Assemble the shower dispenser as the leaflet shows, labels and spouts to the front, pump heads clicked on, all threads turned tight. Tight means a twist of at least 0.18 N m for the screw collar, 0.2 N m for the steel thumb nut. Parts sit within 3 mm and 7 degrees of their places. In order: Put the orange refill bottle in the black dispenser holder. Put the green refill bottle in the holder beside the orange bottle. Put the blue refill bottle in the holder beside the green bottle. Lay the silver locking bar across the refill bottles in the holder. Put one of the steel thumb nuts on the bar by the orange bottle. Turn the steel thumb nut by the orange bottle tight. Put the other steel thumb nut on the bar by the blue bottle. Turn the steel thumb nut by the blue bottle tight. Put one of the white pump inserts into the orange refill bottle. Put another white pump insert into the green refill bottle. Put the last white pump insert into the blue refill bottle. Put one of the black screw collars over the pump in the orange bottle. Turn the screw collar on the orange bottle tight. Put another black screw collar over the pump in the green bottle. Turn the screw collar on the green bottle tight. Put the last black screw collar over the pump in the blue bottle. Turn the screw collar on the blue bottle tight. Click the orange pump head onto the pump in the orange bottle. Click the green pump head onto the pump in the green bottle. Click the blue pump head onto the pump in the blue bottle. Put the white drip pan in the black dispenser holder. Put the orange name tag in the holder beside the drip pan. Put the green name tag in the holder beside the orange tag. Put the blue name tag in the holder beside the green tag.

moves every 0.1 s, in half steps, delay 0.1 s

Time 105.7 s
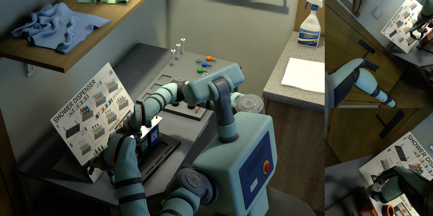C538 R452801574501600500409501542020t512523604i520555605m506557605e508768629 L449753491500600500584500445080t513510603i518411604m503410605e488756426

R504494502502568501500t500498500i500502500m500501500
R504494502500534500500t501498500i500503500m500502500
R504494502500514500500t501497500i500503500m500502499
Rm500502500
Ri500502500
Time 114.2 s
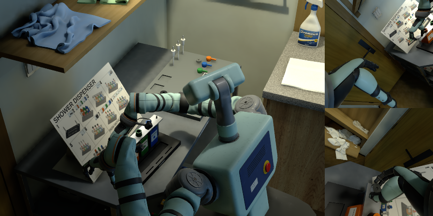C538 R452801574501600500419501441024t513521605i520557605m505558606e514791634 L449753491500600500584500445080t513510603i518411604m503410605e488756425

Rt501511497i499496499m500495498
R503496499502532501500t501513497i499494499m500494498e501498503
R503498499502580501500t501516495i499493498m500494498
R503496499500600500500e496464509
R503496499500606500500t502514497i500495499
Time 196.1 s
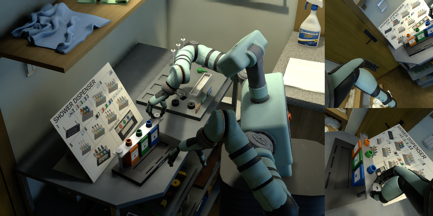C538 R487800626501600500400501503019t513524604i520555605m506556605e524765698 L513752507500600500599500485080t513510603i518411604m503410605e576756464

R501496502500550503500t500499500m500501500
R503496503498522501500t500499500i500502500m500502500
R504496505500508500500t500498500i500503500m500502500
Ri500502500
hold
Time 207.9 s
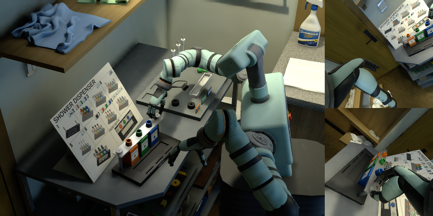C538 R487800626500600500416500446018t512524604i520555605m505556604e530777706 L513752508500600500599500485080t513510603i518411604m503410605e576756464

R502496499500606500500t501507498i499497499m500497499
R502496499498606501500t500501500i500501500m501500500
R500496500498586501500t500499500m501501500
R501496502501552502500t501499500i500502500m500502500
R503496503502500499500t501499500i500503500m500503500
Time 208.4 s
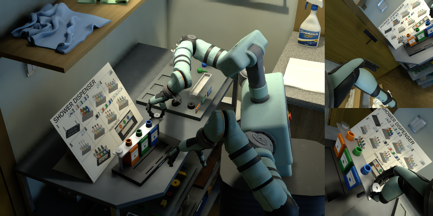C538 R486800626500600500403500522022t512522604i520556605m506557605e523760696 L513753507500600500599500485080t513510603i518411604m503410605e576756464

R504498502500440497500
R503498503499404498500i500501500m500501500e533602556
R501498504498394501500t500498500
R503498503498394501500t500498500i500501500
R501498502498394501500t500498500m500501500
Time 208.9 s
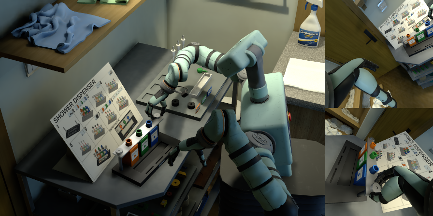C538 R487800626501600501415501448026t513520604i520559605m505559605e530777705 L513752508500600500599500485080t513510603i518411604m503410605e576756464

R501498502498394501500t500502501i500497501m500496501e507558496
R501496502498394501500i500497501
R500498500498414501500t500501500i500499500m500499500
R502498499498448501500t500507498i500498499m500498499
R503498500500502500500t500502500i500498500m500499500
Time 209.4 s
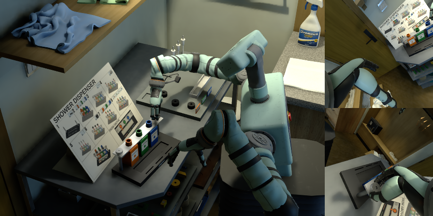C538 R486800626500600500477500403023t513521605i520557605m505557605e529786703 L513753507500600500599500485080t513510603i518411604m503410605e576756464

R504496502502560499500t500502500i500500501e514490517
R504496502502594499500t501506499i500498500m500498500
R503498500500606500500t501510497i499495498m500495498e507460518
R503498500498606501500t501507498i499497499m500497498
R502496499498606501500t502504499i500499500m500498499
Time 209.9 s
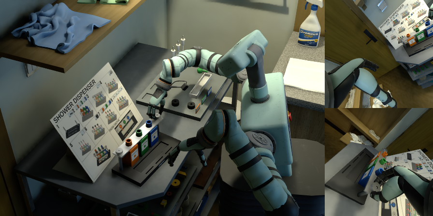C538 R487801626501600500416501446019t511524604i520556605m506556605e530777706 L513752508500600500599500485080t513510603i518411604m503410605e576756464

R502496499501606502500t501502500m500499500
R502496499501606502500t500501500i500499500m500500501
R500494500500586503500t500499500i500501500m500501500e466426443
R501494502501552502500t501499500i500502500m500502500
R501496502501522502500t501499500i500503500m500503500
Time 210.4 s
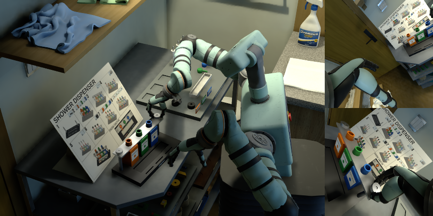C538 R487800626500600500403500525023t511521604i520557605m506557605e523758694 L513753507500600500599500485080t513510603i518411604m503410605e576756464

Rt501498500i500503500m500503500
R503496503500502500500t500497500m500503500
hold
Rt501499500i500501500m500501500
Rt501499500
hold
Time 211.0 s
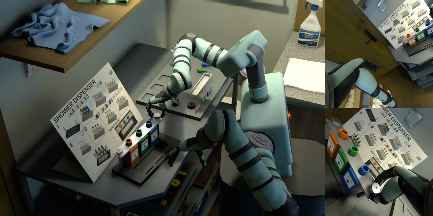C538 R487800626500600500404500529029t512519604i520560605m506561605e522756693 L513753507500600500599500485080t513510603i518411604m503410605e576756464

R503498500500476500500
R503500500502432499500
R503500503500404500500
R502498506498396501500e540598552
R503496503498394501500
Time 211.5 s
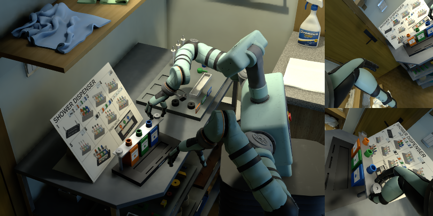C538 R487800626500600501406501466030t512518604i520560605m506561605e528773704 L513752508500600500599500485080t513510603i518411604m503410605e576756464

R501498502500392500500
R501498502500392500500t501505500i500495500m500495500e506556498
R501498502497394500500t501509498i499495499m500495498
R501498502497414500500t500502500i500498500m500498500
R502496499498450501500t500504499i500497499m500497499
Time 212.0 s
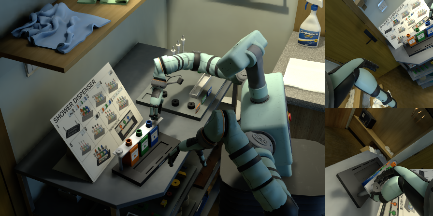C538 R487801626500600500474500404022t513523604i520557605m506557605e529786703 L513753507500600500599500485080t513510603i518411604m503410605e576756464

R503496500500502500500t500512497i499493498m499494498
R503498500502560499500t502520493i499490497m499490496e514490517
R503498500501596502500t502518494m499492497
R503496500501606502500t502516495i499492498e506458513
R501496502500608500500t501515496i499493499m500493498
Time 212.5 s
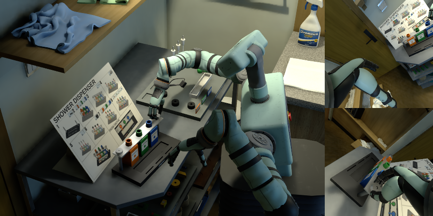C538 R487801626500600501427501431018t513525604i520554604m505556604e531780706 L513752507500600500599500485080t513510603i518411604m503410605e576756464

R500498500498608501500t501512497i499494499m500494499
R500496500498608501500t501506498i499497499m500497499
R503496500500606500500t500501500i500500499m499500500
R501498502501586502500t500500499i500501500m500501500
R501496502501552502500t500499500i500502500m500502500
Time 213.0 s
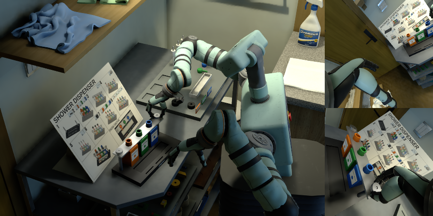C538 R487801626500600500401500514020t512523604i520555605m505556605e524762698 L513753507500600500599500485080t513510603i518411604m503410605e576756464

R504496502500498500500t501499500i500503500m500503500e498510501
R504498502499440498500t501499500e519574542
R503498503499404498500
R501498504498394501500t500498500i500502500
R503498503498392501500t500498500m501501500
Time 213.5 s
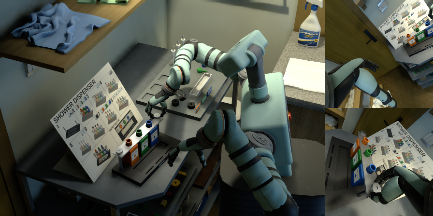C538 R487801626501600500406501467025t513521604i520558605m504559605e528773704 L513752508500600500599500485080t513510603i518411604m503410605e576756464

R501496502498392501500e522570518
R500496500498392501500t500503501i500497501m501496501
R500498500498392501500i500497501
R501498502497412500500t500501500i500499500m500499500
R503496500497450500500t500507498i499497499m500497498
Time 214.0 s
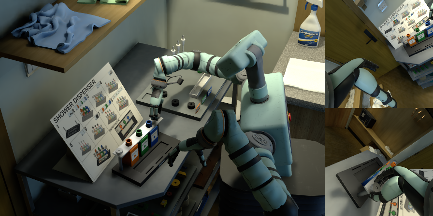C538 R487801626500600500474500403023t513522605i520557605m506557606e529785703 L513753507500600500599500485080t513510603i518411604m503410605e576756464

R503496500500504500500t500501500i500498500m500499500e499506496
R503496500503560500500t500503500m500498500e513492515
R504498502501596502500t501508498i500497499m499496499
R504498502498606501500t501513496i499494498m499493497
R503496500498608501500t502509498i499496499m500495499e490446498
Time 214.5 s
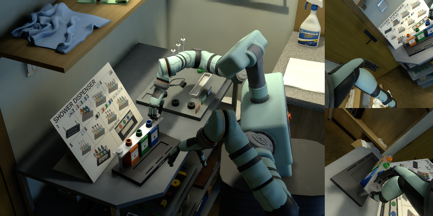C538 R487801626500600501428501431019t512524604i520556605m505556605e531779706 L513752507500600500599500485080t513510603i518411604m503410605e576756464

R502496499500608500500t502507499
R502496499500608500500t501503500i500498500m500498500
R502496499500608503500t500501500i501500500m499500500
R501496502500588503500t500500499i500501500m500501500
R501494502501552502500t501499500i500502500m500502500
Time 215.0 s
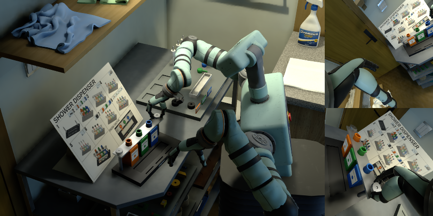C538 R487801626500600499402500520021t511522604i521556605m505556606e523759696 L513753507500600500599500485080t513510603i518411604m503410605e576756464

R501494502501524502500t501498500i500503500m500503500
Rt501498500i500503500
hold
R503498503
Rm500501500
Rt501499500
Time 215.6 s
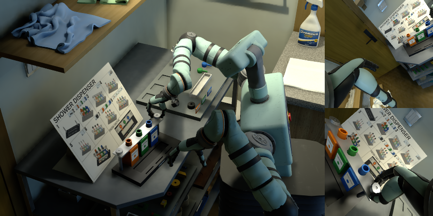C538 R487801626500600500405500530027t512520604i520560605m505560606e522755693 L513753507500600500599500485080t513510603i518411604m503410605e576756464

Ri500501500
R501498502500476500500t501498500e505536519
R503498500499432498500
R503498503499402498500
R502498506500394500500
R503498503500392503500e534582535
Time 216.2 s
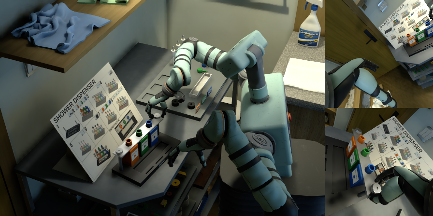C538 R487801626501600500403501477030t513518604i520561605m505560606e528772704 L513752507500600500599500485080t513510603i518411604m503410605e576756464

R503498500498392501500
R500498500498392501500t500504500i500495500m501496499
R500496500497394500500e492544481
R501496502497414500500t500504500
R503498500498448501500t500506499i499497499m500497499
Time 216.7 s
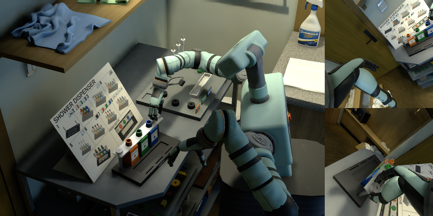C538 R487800626500600500467500406023t513521604i520557605m506557605e530785703 L513752507500600500599500485080t513510603i518411604m503410605e576756464

R503498500501502502500t501514496i499494498m499493498
R501498502503562500500t501517495i499492498m499492497
R503498500500596500500i499494499e516472523
R503496500498606501500t501514496i499494498m500493498
R501498502500608500500t501512497i499495499
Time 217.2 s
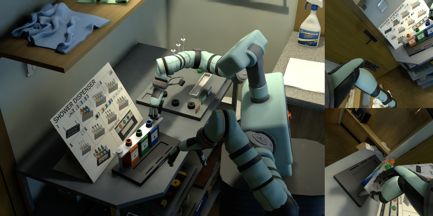C538 R487801626500600500435501424018t512524604i520554605m505555604e532779706 L513752507500600500599500485080t513510603i518411604m503410605e576756464

R501498502500608500500t502510498i499496499m500495499e472436476
R501496502498608501500t501505499i499498500m500497499
R501496502498610501500t499500500i500499500m499500500
R501496502501588502500t499500500i500501500m500501500
R501496502501552502500t500499500i500502500m500502500
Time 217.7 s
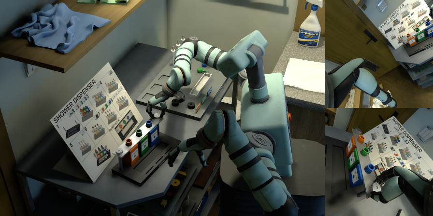C538 R487801626501600500400501507020t512522604i520555605m505556605e524762698 L513753507500600500599500485080t513510603i518411604m503410605e575756464

R503496500500498500500t501499500i500503500m500502500
R504498502499438498500t501498500i500503500m500503500
R503498503499404498500e535602562
R501498504498394501500i500502500
R503498503498390501500t500499500i500502500m500501500
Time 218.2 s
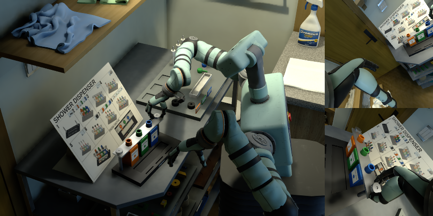C538 R487801626501600500402501478026t512520604i520559605m505559605e528772704 L513752508500600500599500485080t513510603i518411604m503410605e576756464

R503498500498390501500t500499500m500501500
R500496500498392501500t500501500i500498500m500498500e507558499
R500498500498392501500t501509498i499495499m500496499
R501498502497412500500t500502500i500498500m500499500
R501496502497448500500t501503500i500499500m500499500
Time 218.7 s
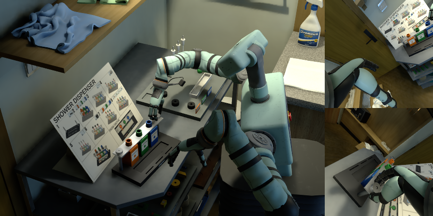C538 R487801626500600501467501406022t513523604i520557605m505557605e530785703 L513753507500600500599500485080t513510603i518411604m503410605e576756464

R501496502500502500500t501513497i499494499m500494498
R503496500500562500500t502523492i498489497m500489496e512488518
R503496500500598500500
R503496500500608500500t502520493i499490497e505458512
R503496500501608502500t502516495i499492498m499492498
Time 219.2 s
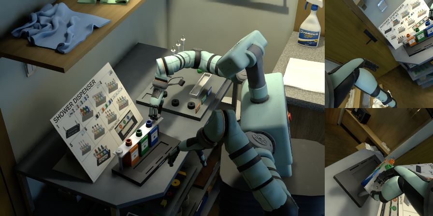C538 R487801626501600501434501425018t513525604i519556605m506556604e531779706 L513752508500600500599500485080t513510603i518411604m503410605e576756464

R502498499498608501500t501513496i499493498m499493498
R500498500498608501500t501507498i499497499m500497499
R501496502500608500500t500501500i500501500m501500500
R501496502501588502500t501500500i500501500m501501500
R501496502501552502500t500499500i500502500m500502500
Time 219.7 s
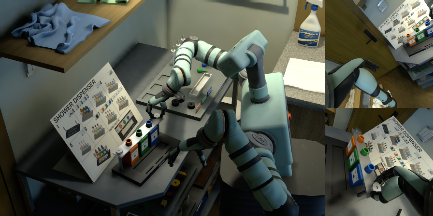C538 R487801626500600500401500515021t512523604i520556605m506557605e523757695 L513753507500600500599500485080t513510603i518411604m503410605e576756464

R503496503500522500500t501499500i500502500m500502500
R503496503500508500500t501499500i500503500m500503500
Ri500501500m500501500
Rt500500499
hold
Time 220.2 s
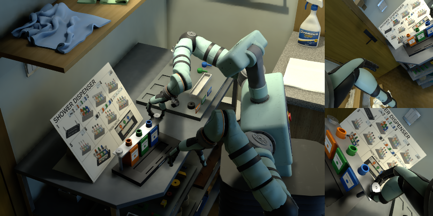C538 R487801626499600500405500532026t513521604i520559605m506560605e522754693 L513752508500600500599500485080t513510603i518411604m503410605e576756464

hold
hold
R503498500499454498500e512558534
R503498497500408497500
R503498503500392500500t500498501i500501500
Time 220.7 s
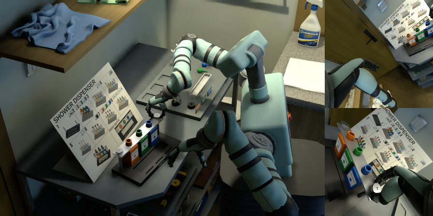C538 R487801625501600500400501508025t513521603i520559605m506559605e523759696 L513753507500600500599500485080t513510603i518411604m503410605e576756464

R501498504498390501500m500501500
R503498503498390501500t500498501e533578530
R501498502498392501500t500502500i500499500m500498500
R501498502498392501500t500504500i500497500m500496500
R501498502498398501500e484540477
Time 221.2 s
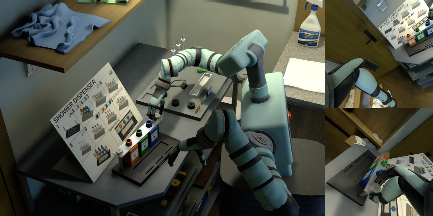C538 R487801626500600501451501413025t513521604i520558605m506558605e531782705 L513752507500600500599500485080t513510603i518411604m503410605e576756464

R501498502498430501500i500500501m499500500
R502498499500470500500t501510498i500497500m499497499
R503496500500524500500t502518494i499493498m499493497
R503496500500568500500t501516495i499494498m500494498
R504496499500584500500t501517495i499493498m500494499
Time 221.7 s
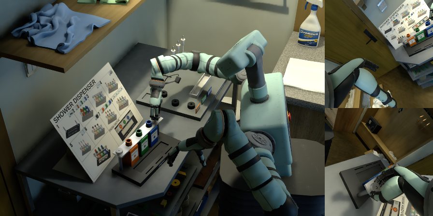C538 R486801626500600500457500410018t512524604i520556605m505554604e531783705 L513752508500600500599500485080t513510603i518411604m503410605e576756464

R503496497500588500500t502514496m500495499e504466507
R503496497500588500500t503512497i499494499m500495499
R502496499498588501500t504510497i500496499m500497499 L502498499
R502496499498588501500t504508498i500498499m500498499
R502496499500588500500t503505499i500499500m500499500
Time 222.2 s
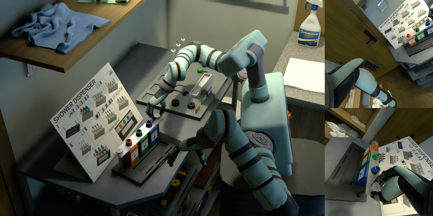C538 R487801626501600500404501471019t511524604i520556605m505555604e529770704 L513752508500600500599500485080t513510603i518411604m503410605e576756464

R502496499501588502500t501502500m500499500
R502496499501584502500t499500500i499500500m500500501
R502494499501560502500t500499500i500501500m500501500
R500494500501526502500t500499500i500502500m500502500
R501496502500476500500t501498500i500503500m500502499e504534517
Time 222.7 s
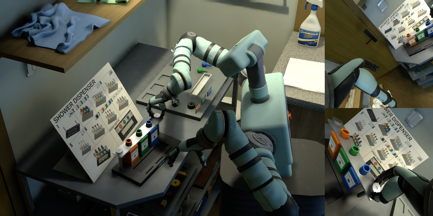C538 R487801625500600500404500529022t510522604i520557605m505557605e523755693 L513753507500600500599500485080t513510603i518411604m503410605e576756464

R503498503500434500500t501498500m500503500
R503498503500416500500m500502500
R503496503500412500500t500498500
R503498503498412501500t501499500i500501500
R503498500498412501500t501499500m500501500e526566525
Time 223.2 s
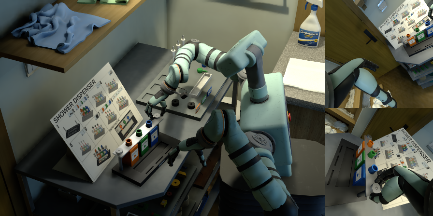C538 R487801626501600500409501458028t511519604i520560605m505559605e529773705 L513752507500600500599500485080t513510603i518411604m503410605e576756464

R501498502498412501500
R501498502498414501500t501503500i500498500m501498500
R501498502498414501500t501504500i500499500m500499500
R501498502500418500500t502515497i500494499m500494499e484530477
R501498502500442500500t501500500i500497500m500497500
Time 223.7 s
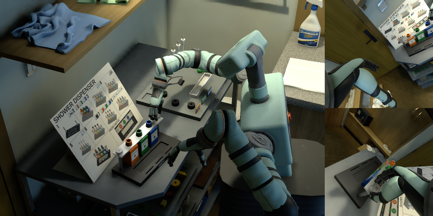C538 R487801626500600500469500405023t513522604i520558605m505558605e530784704 L513752507500600500599500485080t513510603i518411604m503410605e576756464

R502498499500474500500t500510497i500496499m500496499
R502498499501524502500t500516495i499495499m500495498
R502498499501566502500t500514496i499496499m500497498
R502496499500584500500t500515496m500496499
R502496499500588500500t501514496e505466509
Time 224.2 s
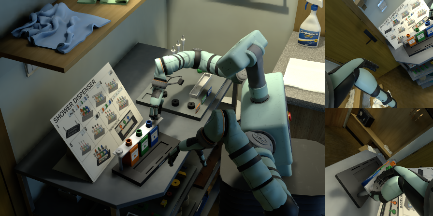C538 R487801626500600500443500418019t513524604i519555605m505556604e532781706 L513752508500600500599500485080t513510603i518411604m503410605e576756464

R500496500500588500500t501515496i500496499m500495499
R500496500500588500500t501513496
R500496500501588502500t501511497i500497499
R500496500501588502500t501508498i499498500m500497499
R500496500501588502500t501503500i500499500m500499500
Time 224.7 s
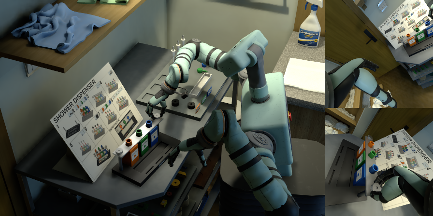C538 R487801626501600500401501488019t513524604i520555605m506556605e527766701 L513752507500600500599500485080t513510603i518411604m503410605e576756464

R500496500501582502500t501500500i500501500m500501500
R501496502501558502500t500499500i500502500m500501500
R503496503501530502500t500499500i500503500m500502500e488476473
R503496503500512500500t500498500i500503500m500503500
Ri500501500
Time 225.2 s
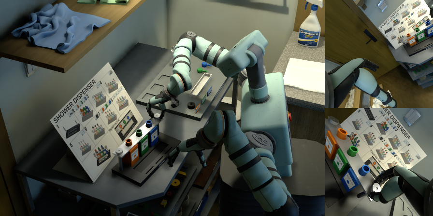C538 R486801626500600500405500533023t512521604i520557605m506558605e522754692 L513753507500600500599500485080t513510603i518411604m503410605e576756464

Rm500501500
Rt500498500i500501500
hold
Ri500502500m500501500
R503498503500494500500
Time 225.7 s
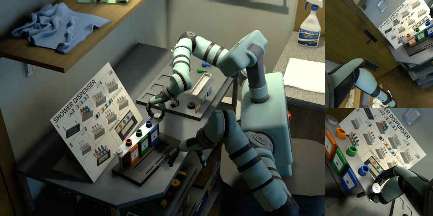C538 R486801626500600500406500533028t512519604i520559605m506560605e522754692 L513753507500600500599500485080t513510603i518411604m503410605e576756464

R504498502500464500500
R504498502500430500500
R503498503500416500500t500499500
R501498504500412500500e533580546
R503498503498412501500
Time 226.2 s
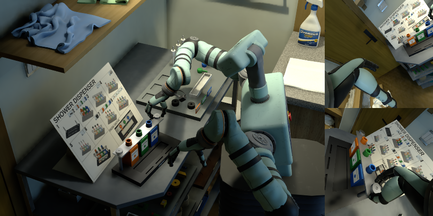C538 R487801626501600501404501473029t512518604i520560605m506560605e528770703 L513752508500600500599500485080t513510603i518411604m503410605e576756464

R503498500498412501500
R503498500500412500500e515554511
R501498502499414498500t500503500i500499500m500498500
R501498502497414500500t500505500i500497500m500496500
R501498502498416501500m500496500
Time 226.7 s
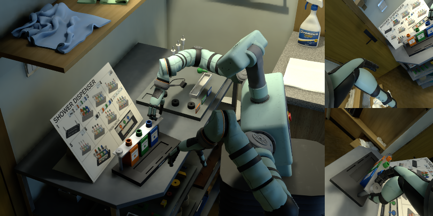C538 R487801626501600500448501415027t512519604i520559605m506560605e531781706 L513752507500600500599500485080t513510603i518411604m503410605e576756464

R501498502500440500500i500497500
R503498500500476500500t501506499m500497499
R503498500501526502500t502514496i499495499m499494498
R503498500501568502500t502520493i499493498m499492497e515488519
R503496500500584500500t501516495i499495499m499493498
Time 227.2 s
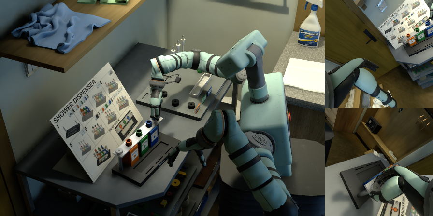C538 R487801626500600501457501410019t513524604i520555605m505556605e531782706 L513752507500600500599500485080t513510603i518411604m503410605e576756464

R502496499498588501500t501514496i499495499
R502496499498588501500t501512497m500493498
R500496500500588500500t501510497i500497499m500495498e482454484
R500496500500588500500t501508498m500496499
R503496500500588500500t500506499i500499500m500497499
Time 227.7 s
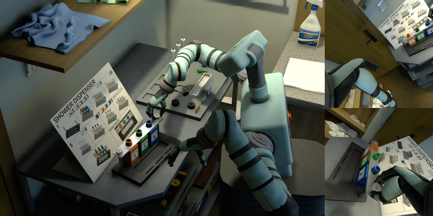C538 R487801626500600500404500472019t513524604i520555605m505556605e528769704 L513752507500600500599500485080t513510603i518411604m503410605e576756464

R501496502500588500500t500502500m500499500
R501496502500584500500t500500499i499500500m500501500
R501496502501560502500t500499500i500501500
Rt500499500i500502500m500502500
R504496502499476498500t501499500i500503500m500503500
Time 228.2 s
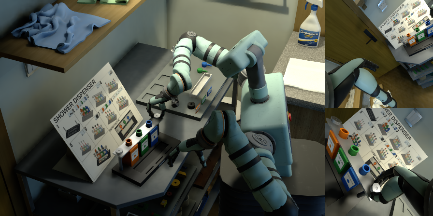C538 R486801626500600501405500531023t512521604i520557605m505558605e522753692 L513753507500600500599500485080t513510603i518411604m503410605e576756464

R504498502499434498500t501498500i500503500e521576550
R503498503498414501500i500501500
R503498503498412501500t500498500i500501500
R501498502500412500500t500498500
R501498502498410501500i500501500
